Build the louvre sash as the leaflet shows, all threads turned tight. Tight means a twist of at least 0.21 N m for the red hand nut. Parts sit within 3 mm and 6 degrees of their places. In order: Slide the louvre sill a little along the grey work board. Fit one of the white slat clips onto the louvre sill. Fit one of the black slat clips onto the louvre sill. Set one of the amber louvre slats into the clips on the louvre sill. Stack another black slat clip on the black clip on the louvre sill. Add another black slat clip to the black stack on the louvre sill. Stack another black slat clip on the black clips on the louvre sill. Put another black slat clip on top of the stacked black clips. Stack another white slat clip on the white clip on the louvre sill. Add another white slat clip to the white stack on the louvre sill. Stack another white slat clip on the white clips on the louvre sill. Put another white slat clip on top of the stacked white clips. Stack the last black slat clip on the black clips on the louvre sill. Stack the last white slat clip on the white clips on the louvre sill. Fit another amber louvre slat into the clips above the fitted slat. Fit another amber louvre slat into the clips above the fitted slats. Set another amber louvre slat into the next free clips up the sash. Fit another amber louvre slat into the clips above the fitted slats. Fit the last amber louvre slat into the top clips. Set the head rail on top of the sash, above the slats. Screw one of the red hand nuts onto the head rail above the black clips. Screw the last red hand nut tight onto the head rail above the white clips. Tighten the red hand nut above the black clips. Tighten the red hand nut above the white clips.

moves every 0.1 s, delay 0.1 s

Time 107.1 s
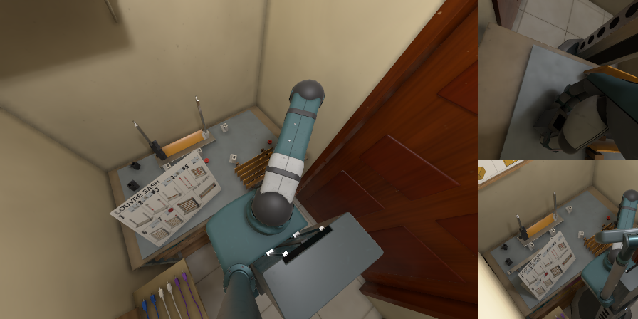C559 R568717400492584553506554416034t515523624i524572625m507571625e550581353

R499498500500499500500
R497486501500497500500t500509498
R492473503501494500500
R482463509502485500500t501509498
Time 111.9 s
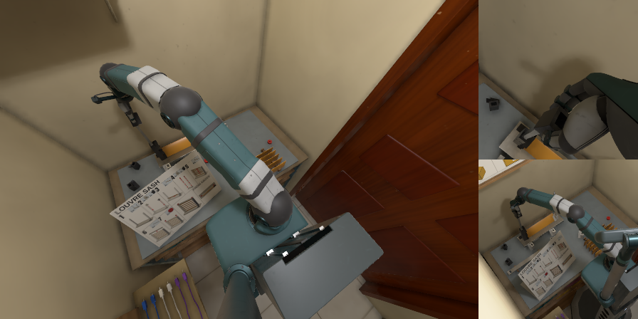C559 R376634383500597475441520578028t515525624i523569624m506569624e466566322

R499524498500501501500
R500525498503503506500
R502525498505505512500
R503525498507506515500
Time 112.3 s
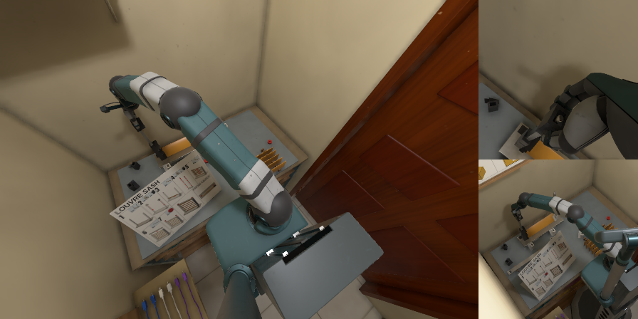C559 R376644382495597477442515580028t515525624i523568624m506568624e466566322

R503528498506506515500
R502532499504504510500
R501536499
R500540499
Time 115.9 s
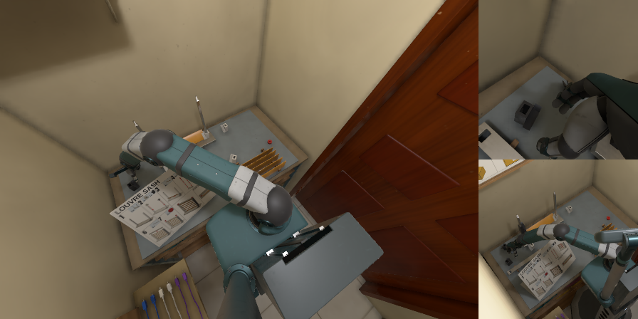C559 R356699339492595469433517572051t515514624i524580625m506580625e447588311

R496503497
hold
hold
R491507499500499500500
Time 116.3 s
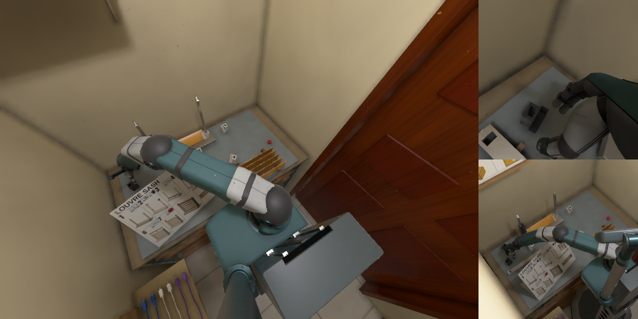C559 R354700337492595469432518572051t515514624i524580625m506580625e445592310

R481515498
R478521496500498500500
R481521496
R488519496500499501500
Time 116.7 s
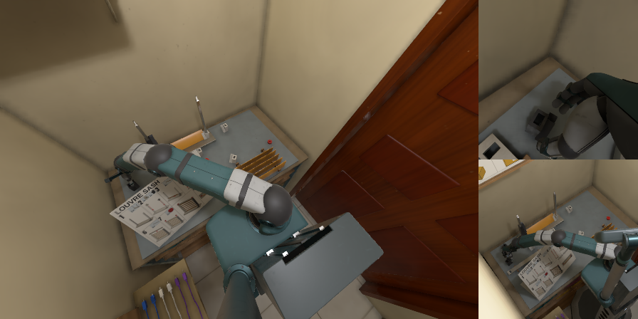C559 R346707336494595469431518570051t515514624i524580625m506580625e442606309

R493518496
R496516496
R498514496500499500500
R499509497
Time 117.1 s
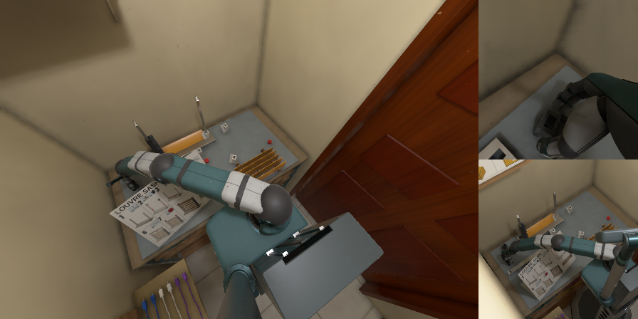C559 R344714334493595469430518569051t515514624i524580625m506580625e442615308

R499505499t500506500i500494500m500495500
R499502500t500512500i500488500m500488500
R500502500
Rt500510500i500490500m500490500
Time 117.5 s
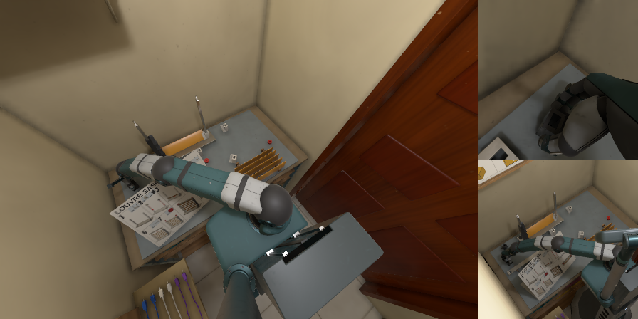C559 R343716334494595469430518569037t515521624i524572625m506573625e442617308

Rt500502500i500499500m500499500
Rt501506499i500499500m500499499
Rt501511497i499497499m500497498
R501498500
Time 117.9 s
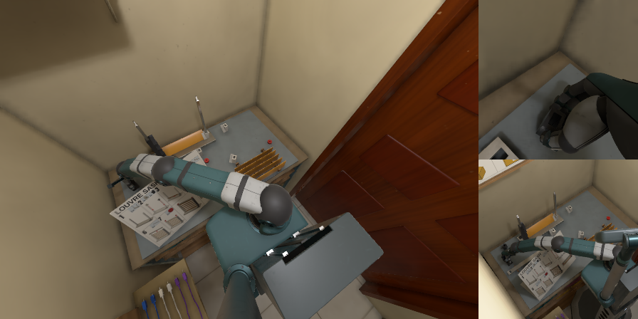C559 R343716334494595469430518569030t515525624i524569625m506570625e442617308

R502486501t500511497i499493498m500493498
R503472504t500510498
R507457511500501500500
R513449518500502500500i500494499
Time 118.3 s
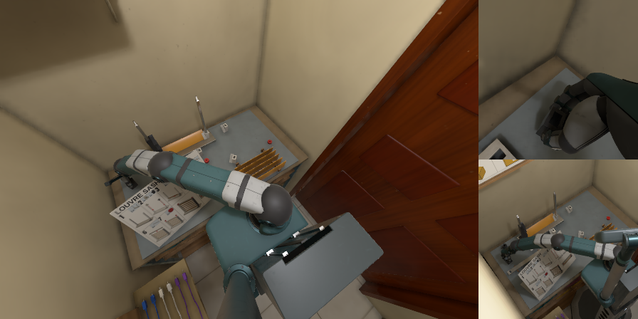C559 R344709335493595469430518569028t515526624i523568625m507569625e442611308

R516443523500503499500
R518440524500503499500
R518439524501503499500
R519439525501503498500
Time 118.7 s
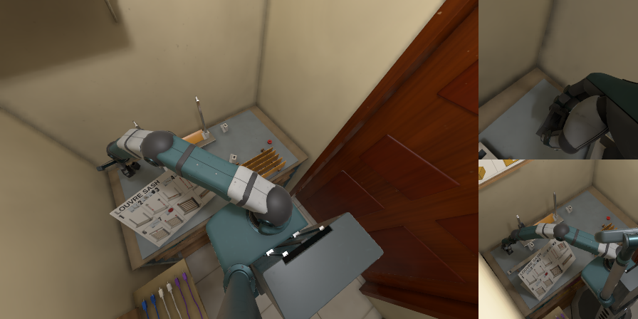C559 R351685344492595470433518573028t515525624i524568625m507569625e446590311

R518439526500503498500
R518439526500503498500
R518439526501503499500
R519440526501503499500
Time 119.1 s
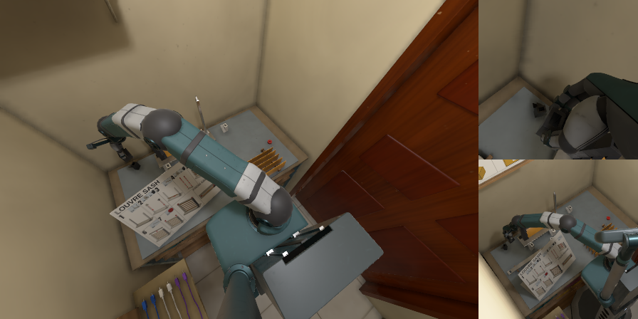C559 R358660354493595471437518576028t515525624i524568625m507569625e455573313

R519440527500503499500
R519441528500504498500
R520443530500504499500
R521447533501504499500
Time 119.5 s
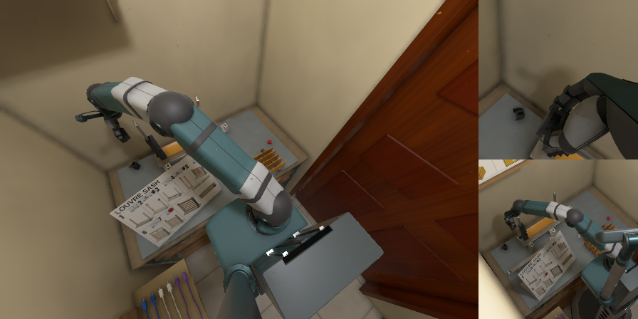C559 R366636366492596472441518579028t515525624i524568625m507569625e463563314

R521460536501504499500
R519476536501504499500
R513495527501503500500
R508507515
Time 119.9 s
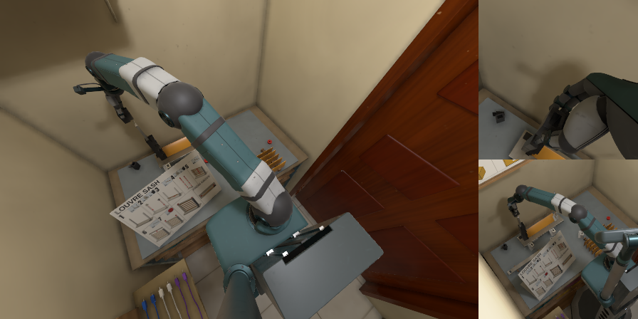C559 R374621380492596474446518582028t515525624i524568625m507569625e468561318

R504508506500501500500
Rt502512498
R500501501500500500500
hold
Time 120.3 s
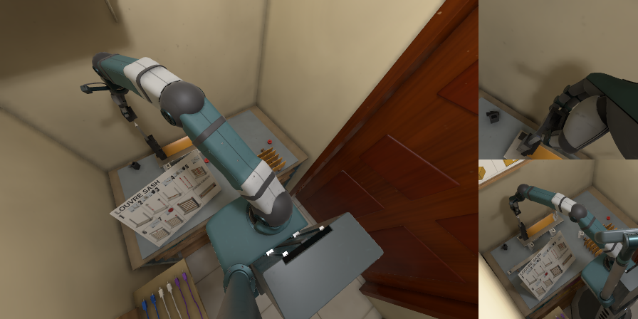C559 R375624382491596474447517583028t515525624i524568625m507569625e468561320

R500501500
R501505500
R502510500501499500500
R502512500
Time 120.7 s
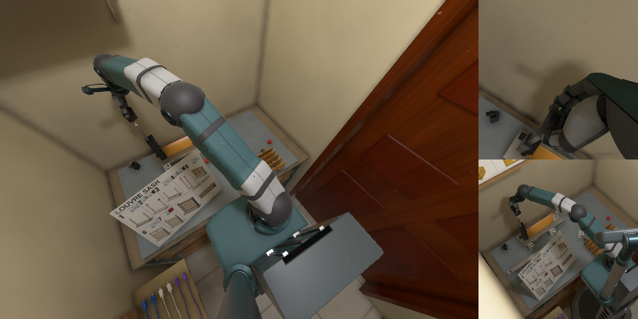C559 R375625382491596474447517583028t516525624i524568625m507569625e468561320

R501512500
R500513500
R500513500
R500515500
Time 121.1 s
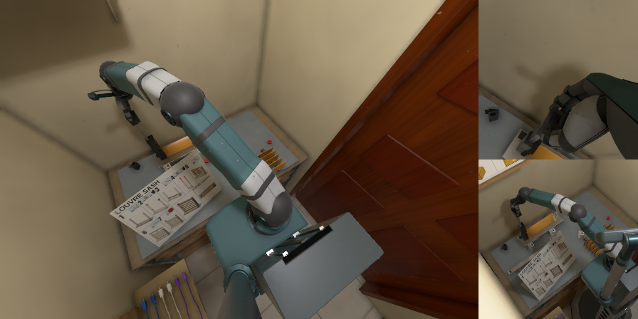C559 R375630382491596475446517583028t516525624i524568625m507569625e468562320

R501517500
R501520500
R501522500501500502500
R502526500504501506500
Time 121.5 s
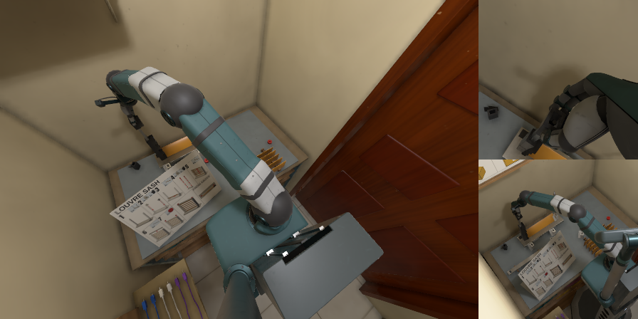C559 R375638382491596475446516583028t516526624i524568625m507569625e468563321

R502530499507501510500
R502531499507501510500
R502532499506500508500
R501529500
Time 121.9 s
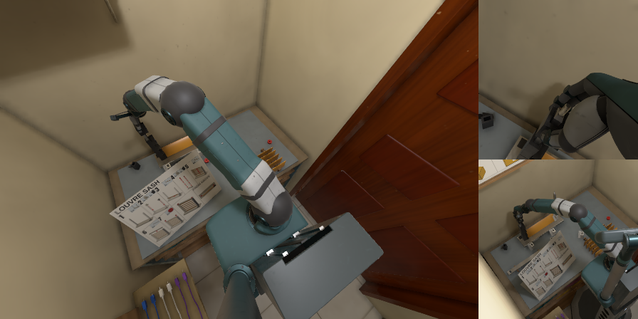C559 R375650382479596483446503584028t516526624i524568625m507569625e468561320

R500523500501500502500
R500517501t500511497m500495499
R501513501t500508498i499496499m500496499
R500509501t500503500i500499500m500499500
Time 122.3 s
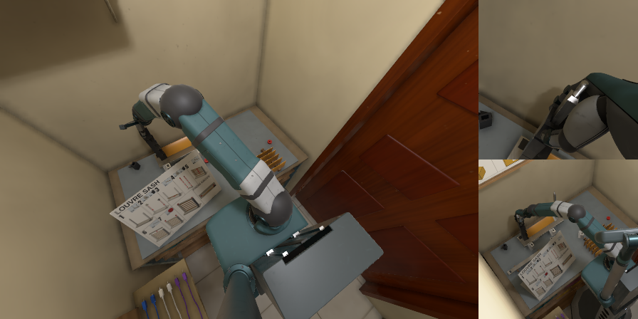C559 R376659382477596485446500584028t516526624i524568625m507569625e467564322

R500504501t500499500i500501500m500501500
R501502500500500500500t500497500i500503500m500503500
Rt500495500i500505500m500505500
Rt500489500i500510500m500510500
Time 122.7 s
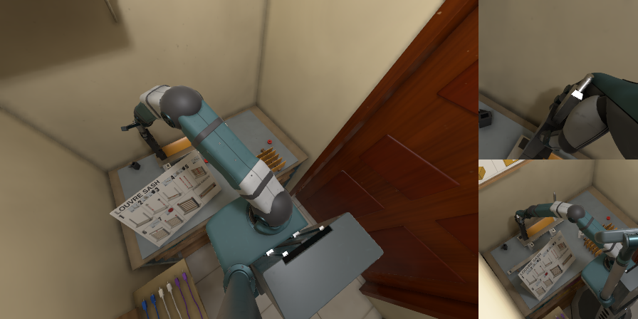C559 R376661382477596485446500584032t515524624i524570625m507571625e466565322

Rt500491500m500508500
Rt500494500i500505500
R500500500
R502493501
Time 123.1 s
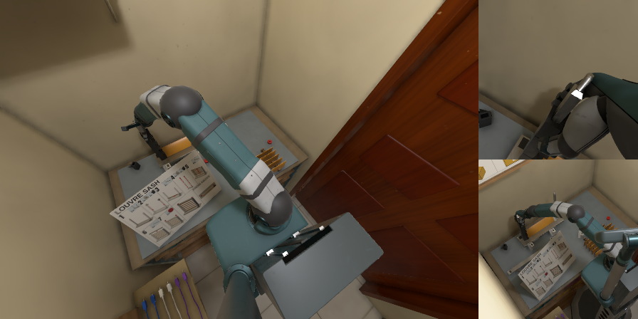C559 R376661382477596485446500584050t515514624i524579625m507579625e466565322

R505481503500501500500
R509476508500501499500
R513482514500501498500
R518497520501500496500
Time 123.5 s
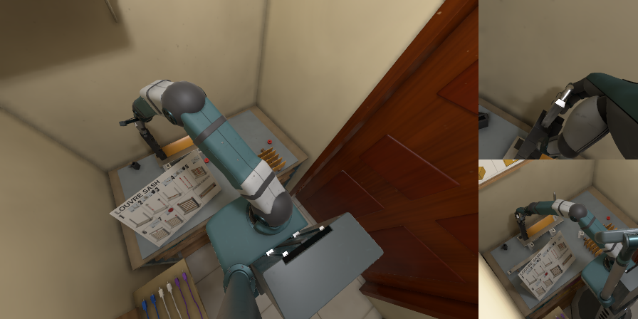C559 R378654384477596486447500585050t515514624i524579625m507579625e469562322

R523514523501499493500
R527531520501496491500
R528543513500494489500
R529551505500492488500
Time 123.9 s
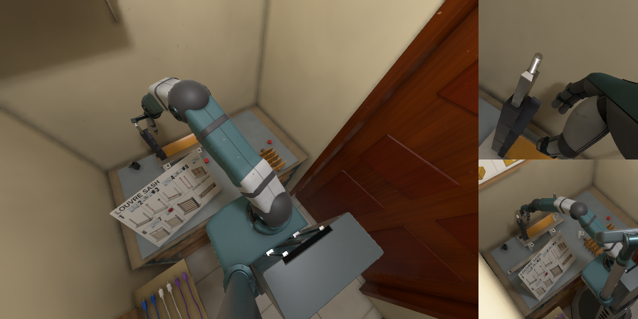C559 R388662392488598486444505583050t515514624i524579625m507580625e470564326

R529553500500491488500
R528552498500490489500
R526549498499491490500
R522542498499492492500
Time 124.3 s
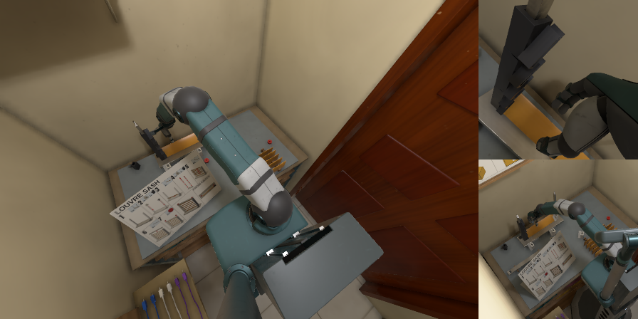C559 R400683392506599485435515575050t515514624i524579625m507580625e469572331

R516531498499494494500
R510519499500496496500
R505508500
hold
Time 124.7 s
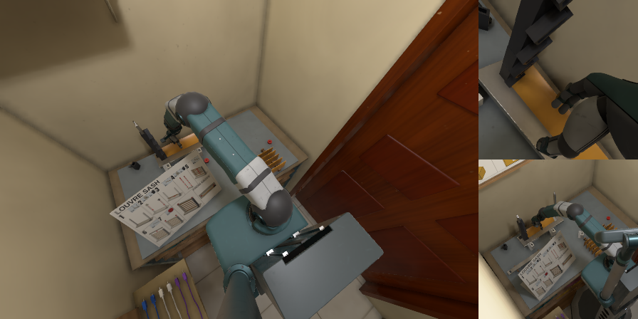C559 R407695392515598485431521570050t515514624i524579625m507580625e468578335

hold
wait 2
B499500500
B491500498
B478500495
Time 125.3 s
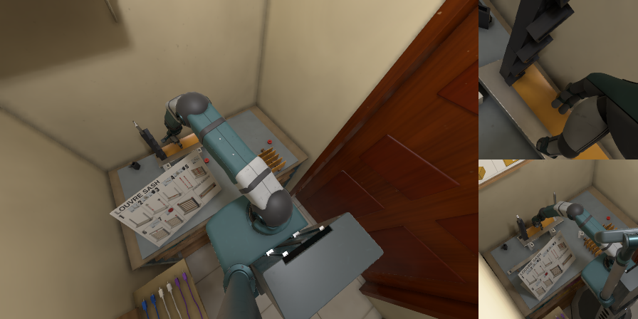C559 R407695392515598485431521570050t515514624i524579625m507580625e468578335

B468500492
B471500493
B484500496
hold
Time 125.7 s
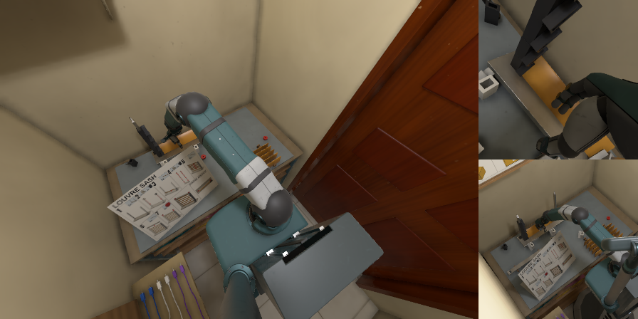C559 R406694392514598486431520570050t515514624i524579625m507580625e467578336

hold
hold
hold
hold
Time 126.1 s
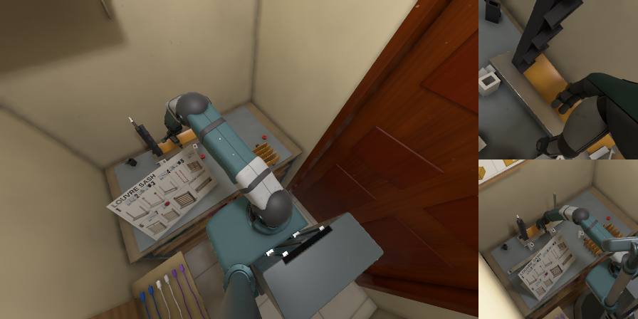C559 R407695392515598485431521570050t515514624i524579625m507580625e468578335

hold
hold
hold
R500500499495510502500i500501500
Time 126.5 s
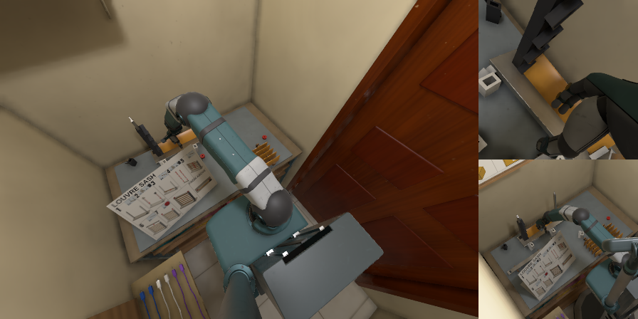C559 R407695392515598485431521570050t515514624i524579625m507580625e468578335

R500502499490521503500
R501502499486530504500
R501502498485534504500
R501503497485535503500
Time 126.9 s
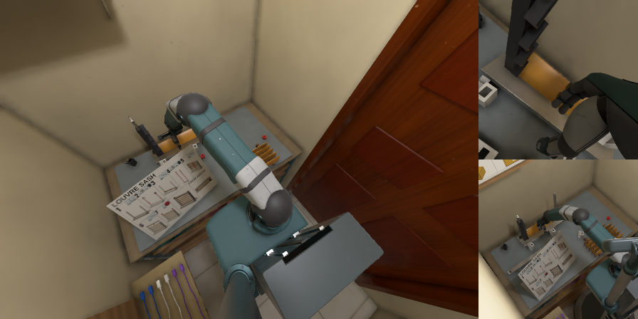C559 R406695391506596471450528582051t515514624i524580625m507580625e468580336

R501503496486536502500
R501503495487536502500
R501502495488537501500
R501503494488537500500
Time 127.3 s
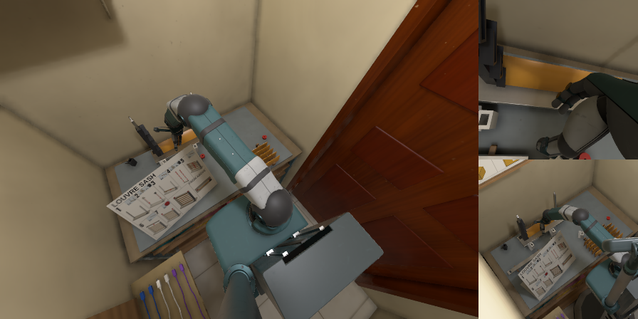C559 R406696388483588455494544589051t515514624i524580625m507580625e468581337

R500503494488537499500
R500503493489537498500
R500502493490537497500
R500502492491537496500
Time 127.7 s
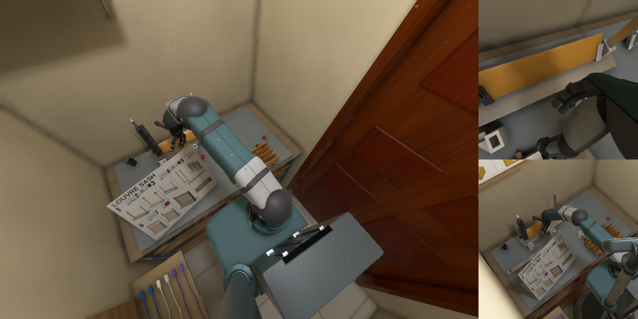C559 R405697386460581457539558572051t515514624i524580625m507580625e466583336

R500502491492537495500
R499502491493537494500
R498501491494536494500
R498501493496530494500
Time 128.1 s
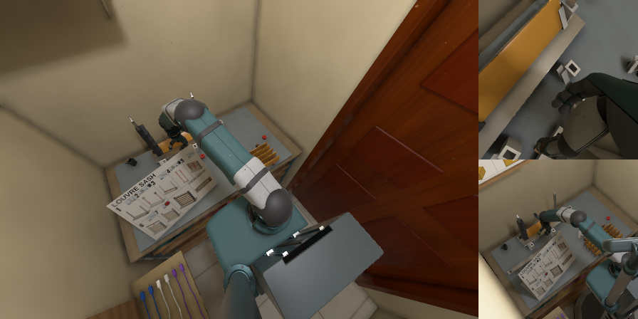C559 R404698383446580473572560535051t515514624i524580625m507580625e464584335

R499501495497522495500
R499500497498512497500
hold
R500500500
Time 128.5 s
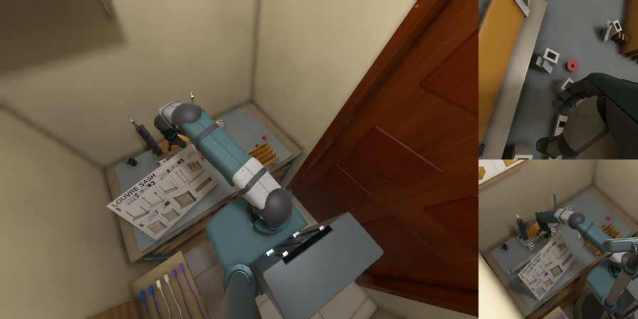C559 R404698381446583488583555506051t515514624i524580625m507580625e462586334

hold
hold
hold
R501500503500490501500
R501500506499478502500
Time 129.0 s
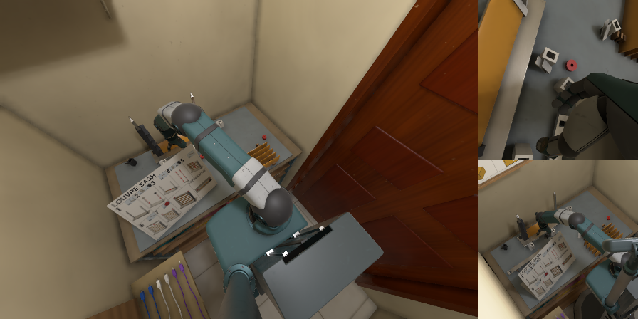C559 R404698381446583488583555506051t515514624i524580625m507580625e462587334

R501500509499469503500
R500500509499465503500
R500500509500463504500
R500500509500462504500
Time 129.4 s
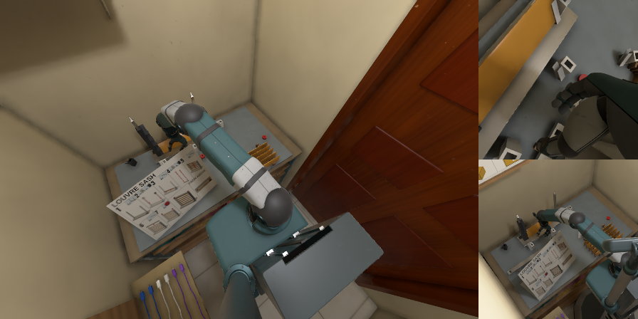C559 R404698383452581466573558536051t515514624i524580625m507580625e463589336

R500501508500462503500
R499501508500462502500
R498500508500462503500
R498500507501462502500
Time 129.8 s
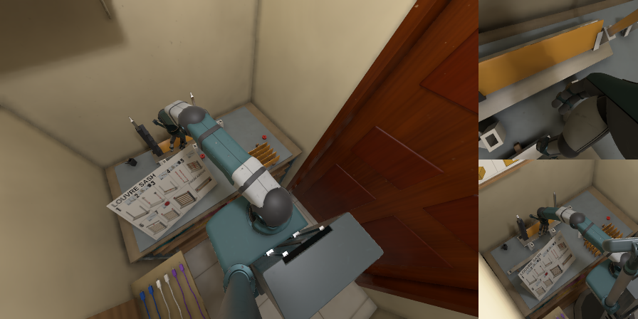C559 R405698386473579445541561568051t515514624i524580625m507580625e464594339

R498500506501462502500
R498500505501462502500
R498500505501462502500
R498500504501462502500
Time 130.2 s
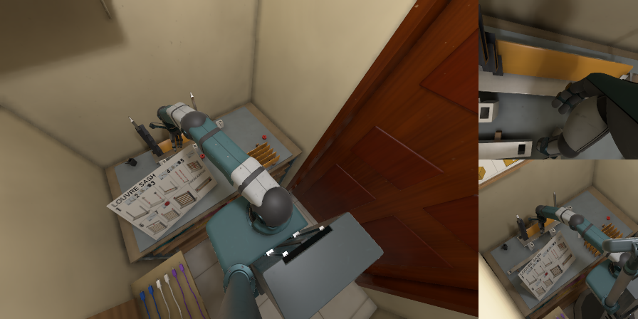C559 R405698388503579439498561579051t515514624i524580625m507580625e463600340

R498500503501462501500
R498500503501462501500
R499500503502462501500
R499500502502462501500
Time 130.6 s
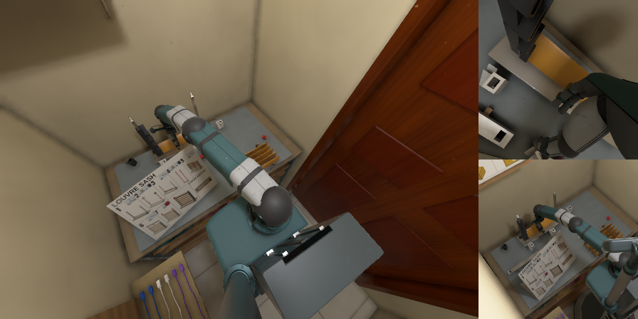C559 R405698390533580450456559567051t515514624i524580625m507580625e462607340

R499499502502462501500
R500500501502462500500
R501500501502462500500
R501500501502462500500
